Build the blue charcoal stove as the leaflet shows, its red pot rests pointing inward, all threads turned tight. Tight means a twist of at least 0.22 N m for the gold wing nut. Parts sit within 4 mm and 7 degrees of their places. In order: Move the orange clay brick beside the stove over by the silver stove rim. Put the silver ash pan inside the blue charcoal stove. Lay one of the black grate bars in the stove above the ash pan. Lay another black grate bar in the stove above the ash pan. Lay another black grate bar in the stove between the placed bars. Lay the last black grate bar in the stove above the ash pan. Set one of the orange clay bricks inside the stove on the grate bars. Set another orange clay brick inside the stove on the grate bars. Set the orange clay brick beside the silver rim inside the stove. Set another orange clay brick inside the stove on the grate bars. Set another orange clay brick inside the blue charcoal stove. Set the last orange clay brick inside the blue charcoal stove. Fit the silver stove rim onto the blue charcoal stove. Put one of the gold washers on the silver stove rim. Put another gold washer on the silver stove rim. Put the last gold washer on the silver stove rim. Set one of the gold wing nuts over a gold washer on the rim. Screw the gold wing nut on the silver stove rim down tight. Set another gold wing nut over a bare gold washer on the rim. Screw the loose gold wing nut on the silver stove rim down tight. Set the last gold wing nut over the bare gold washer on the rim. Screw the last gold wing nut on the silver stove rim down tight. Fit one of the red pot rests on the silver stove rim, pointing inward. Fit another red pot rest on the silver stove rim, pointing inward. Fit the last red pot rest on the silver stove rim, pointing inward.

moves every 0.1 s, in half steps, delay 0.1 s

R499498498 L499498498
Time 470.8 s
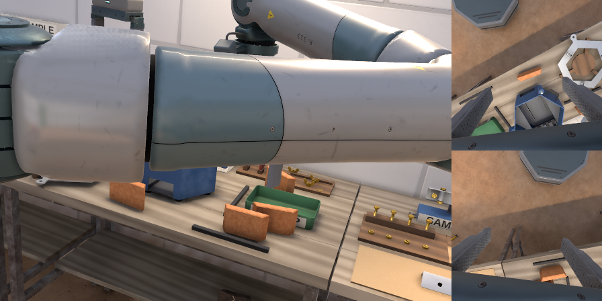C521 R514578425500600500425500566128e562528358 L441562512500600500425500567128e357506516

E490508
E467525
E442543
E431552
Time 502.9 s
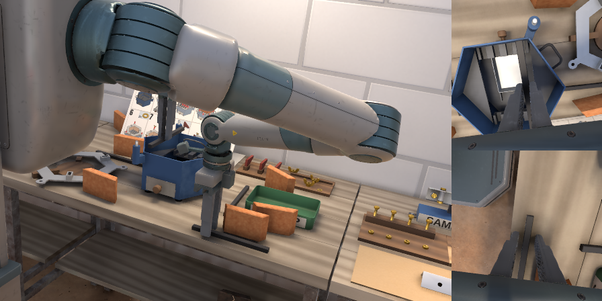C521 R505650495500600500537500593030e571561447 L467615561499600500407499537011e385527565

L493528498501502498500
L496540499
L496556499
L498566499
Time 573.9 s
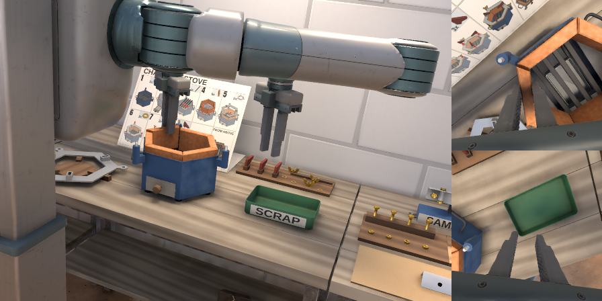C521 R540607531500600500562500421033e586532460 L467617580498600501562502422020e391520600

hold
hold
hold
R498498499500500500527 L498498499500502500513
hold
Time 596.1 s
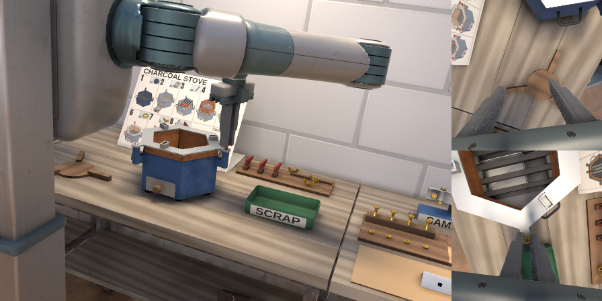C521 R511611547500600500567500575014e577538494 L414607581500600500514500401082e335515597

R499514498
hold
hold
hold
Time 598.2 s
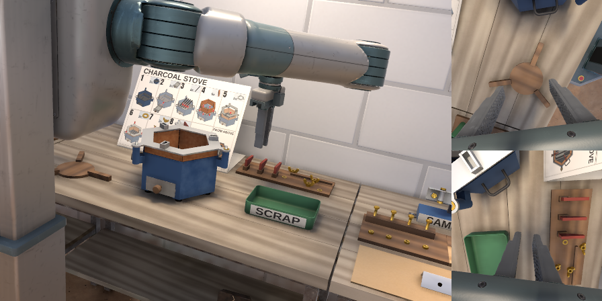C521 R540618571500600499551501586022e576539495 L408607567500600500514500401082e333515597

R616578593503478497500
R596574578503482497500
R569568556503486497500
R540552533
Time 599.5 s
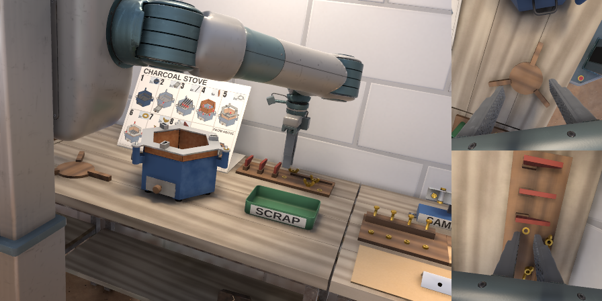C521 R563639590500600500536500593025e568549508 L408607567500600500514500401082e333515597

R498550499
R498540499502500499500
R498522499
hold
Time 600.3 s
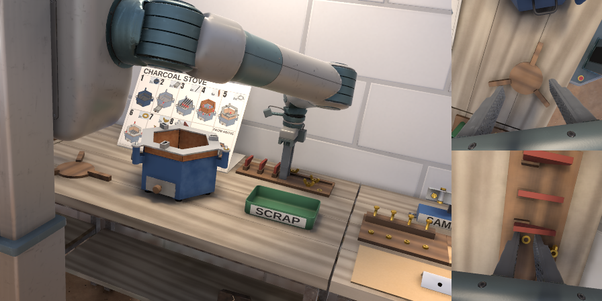C521 R563649590500600500536500593025e566554509 L408607567500600500514500401082e333515597

hold
hold
hold
R499488498
R499464498
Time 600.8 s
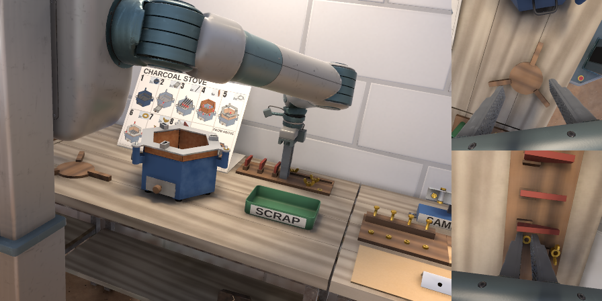C521 R562649590500600500536500593015e566554509 L408607567500600500514500401082e333515597

R491432498
R477404500 L499498498
R446396500
R405406503
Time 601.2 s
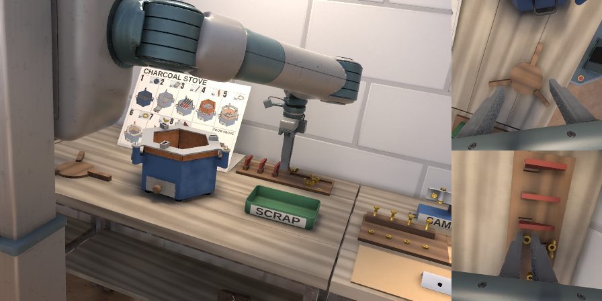C521 R560637590500600501536499593015e569548507 L408607567500600500514500401082e333515597

R367418505
R341428508498500501500
R328430507e464468559
R324432508
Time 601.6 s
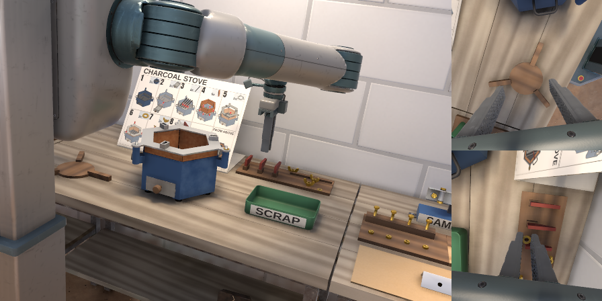C521 R541626592501600501536499593015e568544510 L408607567500600500514500401082e333515597

R324432506
R324434506
R321434505
R322434507
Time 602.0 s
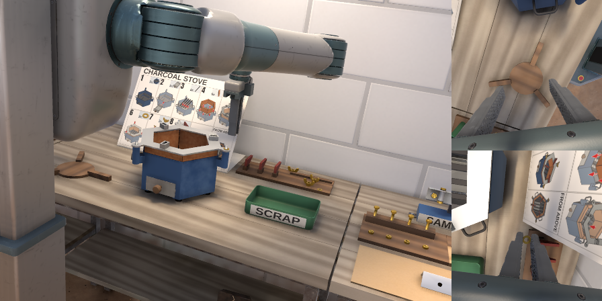C521 R514616593501600500537499593015e561540520 L408607567500600500514500401082e333515597

R324438506
R327444505
R348452504
R378462502
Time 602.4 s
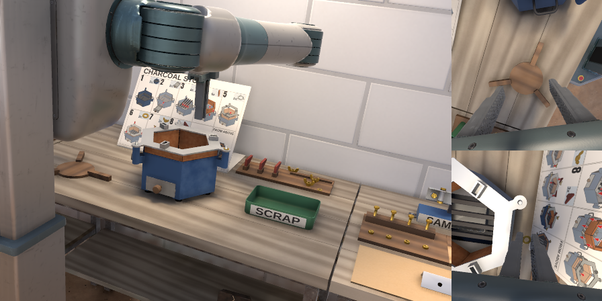C521 R487607595501600500537500593015e548536533 L408607567500600500514500401082e333515597

R418474502
R454484500
hold
hold
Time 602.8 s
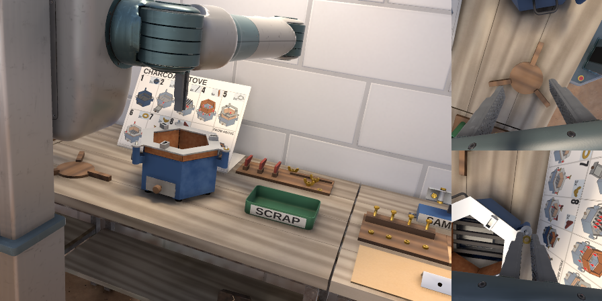C521 R473603596500600500536500593015e539534541 L408607567500600500514500401082e333515597

hold
hold
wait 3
R503498497500502500500
hold
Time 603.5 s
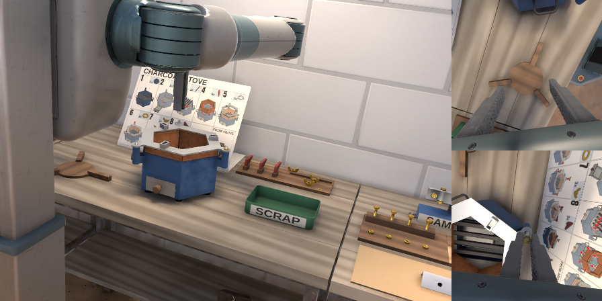C521 R473603596500600500536500593015e538533541 L408607567500600500514500401082e333515597

hold
hold
hold
R503514497
R503530497
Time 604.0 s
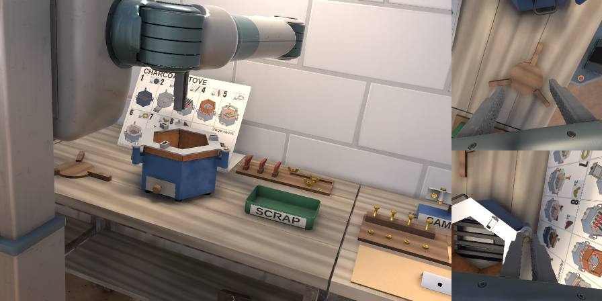C521 R473603596500600500537500593015e538534541 L408607567500600500514500401082e333515597

R503542497
R501542498
R499530498
hold
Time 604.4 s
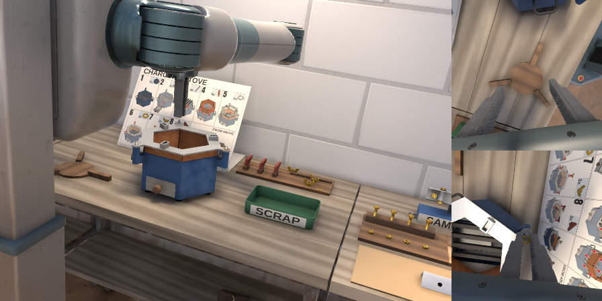C521 R473609596500600500537500593015e538537541 L408607567500600500514500401082e333515597

hold
R501500498
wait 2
R501504498
R499510498
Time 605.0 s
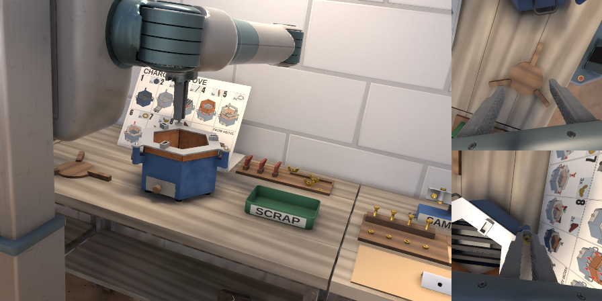C521 R473610596500600500537500593015e538538541 L408607567500600500514500401082e333515597

R499516496
R499518496
hold
hold
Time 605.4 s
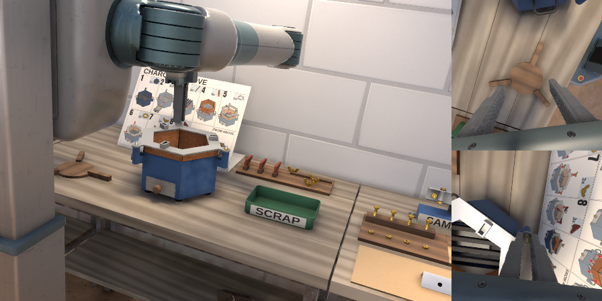C521 R473613596500600500537500593015e538539541 L408607567500600500514500401082e333515597

R501502498
hold
hold
hold
R501498498500500500510
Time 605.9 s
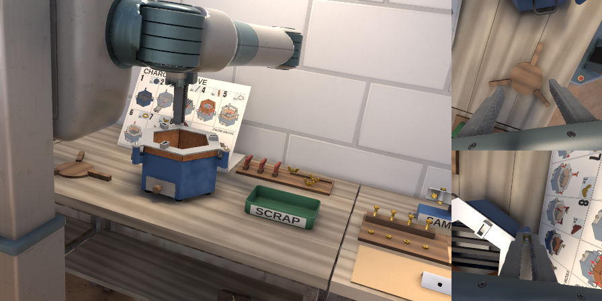C521 R473614596500600500537500593015e538540541 L408607567500600500514500401082e333515597

R501498498500500500507
hold
hold
R501494496 L498498501
R501474498 L488498518
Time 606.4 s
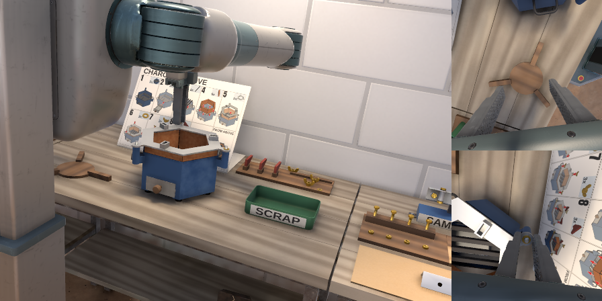C521 R473614596500600500537500593022e538540541 L408607567500600500514500401082e333515597

R507452496 L476498542
R525442493500502500500 L460498575e428498472
R551446488500504500500 L447498597e418500464
R590468482500506500500 L447498595e429500465
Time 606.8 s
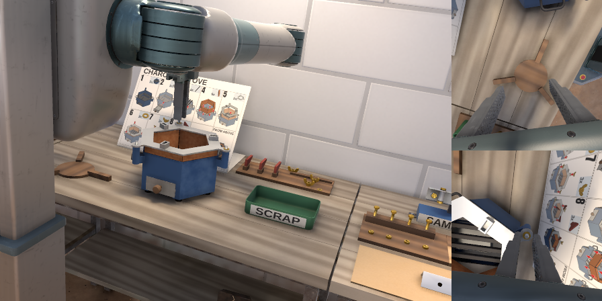C521 R475607595500600500538500593022e541536539 L404607574500600500514500401082e324515593

R626490474500510500500 L457498578
R657510468500512500500 L474496549
R673520466500514500500e597506407 L488496524
R677532465500514500500e590512405
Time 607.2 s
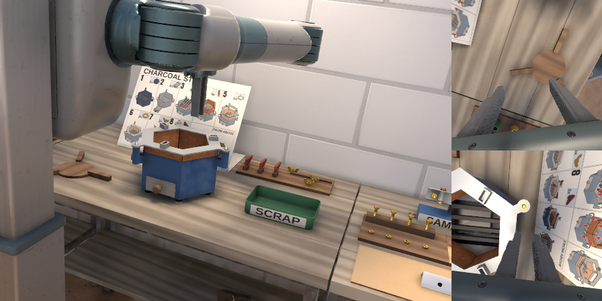C521 R494606592500600500542500591022e555535528 L398607586501600500514500401082e316516590

R674540463500514500500e584514403 L498498501
R671550464500514500500e572522406
R671554466500512500500e563522411
R671558466499512498500
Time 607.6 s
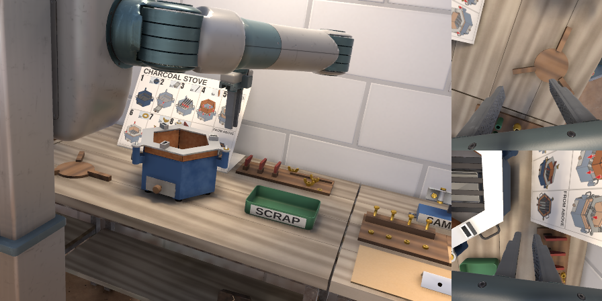C521 R518611587500600500548500588022e565537516 L398607587500600500514500401082e316516589

R671562466499512498500
R671562466499514498500
R671560466502514499500
R671560464502514499500
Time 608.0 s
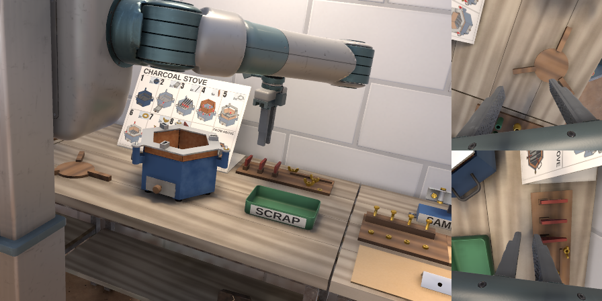C521 R544621582500600499554501584022e573540503 L398607587500600500514500401082e316516590

R669558465502514499500
R663558466501512498500
R653554469499512498500
R626546474501510498500
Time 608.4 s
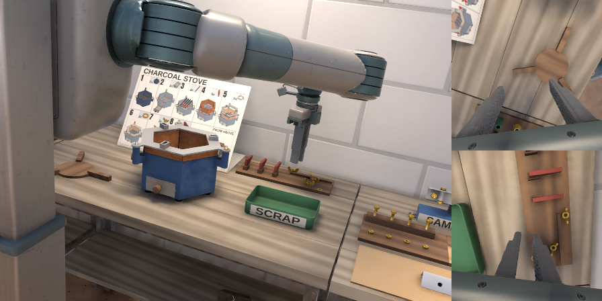C521 R574632576499600500561501579022e577545493 L398607587500600500514500401082e316516590

R596534480501508498500
R559520488
hold
hold
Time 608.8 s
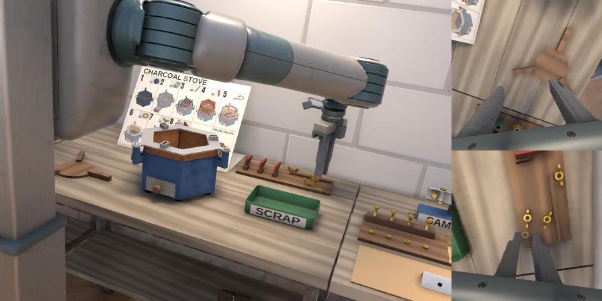C521 R588637574499600500564500577022e577547491 L398607587500600500514500401082e316516590

hold
hold
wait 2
R496496499
hold
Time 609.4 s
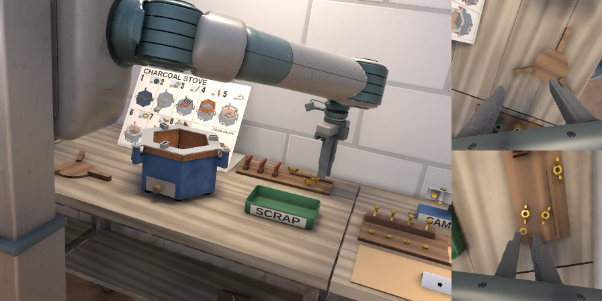C521 R590638573500600500564500577022e577548491 L398607587500600500514500401082e316516590

hold
hold
hold
R494512493500500500503
R493528489
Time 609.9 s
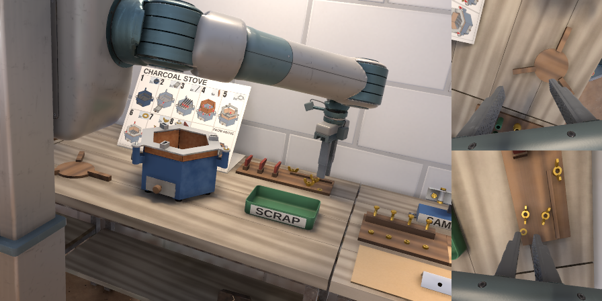C521 R589637574500600500564500577022e577548491 L398607587500600500514500401082e316515590

R492548488
R494556491
R497550495e490522515
R497538497
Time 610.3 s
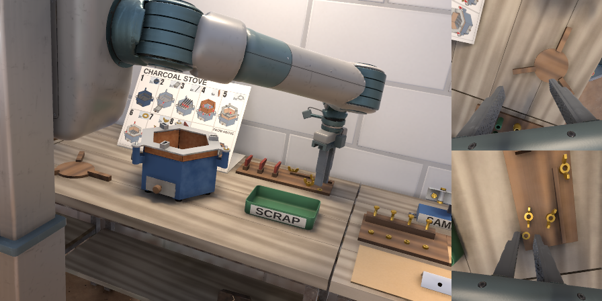C521 R588645572500600500564500577025e576550491 L398607587500600500514500401082e316516590

R499520498
R498510499500500500500
hold
hold
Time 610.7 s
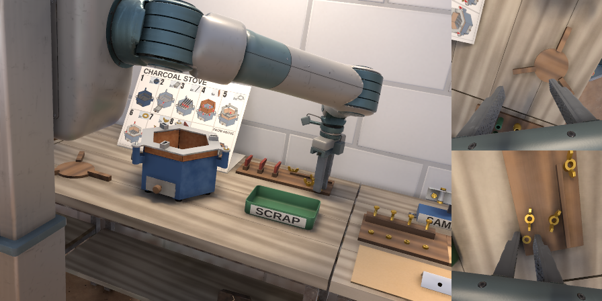C521 R588649572500600500564500577025e575552492 L398607587500600500514500401082e316516590

R499498498
hold
R499498498500500500475
hold
hold
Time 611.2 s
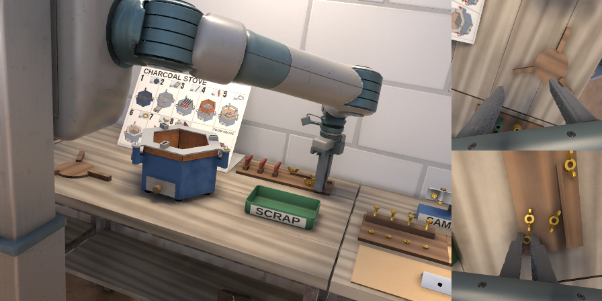C521 R588649572500600500564500577014e575552492 L398607587500600500514500401082e316516590

hold
R498494499
R498474499
R493450496
R472426489
R447414479
